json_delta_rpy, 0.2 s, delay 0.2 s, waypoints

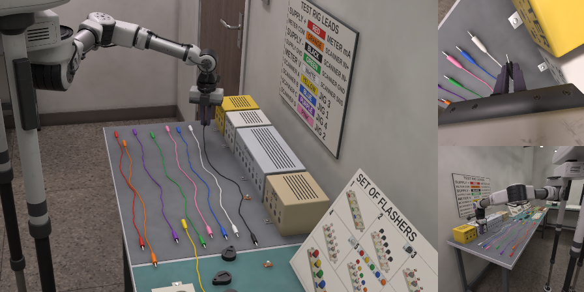R 789 52 67, 1 0 -100, 72 -69 1, 10. Base. Camera -253 -1430 946, 53 71 -47, 82 -58 5

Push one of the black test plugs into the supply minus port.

{"arm": {"position": {"x": -11.5, "y": -16.3, "z": 10.0}, "rotation": {"roll": 0.0, "pitch": 0.0, "yaw": -17.1}, "grip": 0.00}, "base": {"forward": -0.5, "left": 0.4, "turn_left": 0.0}}
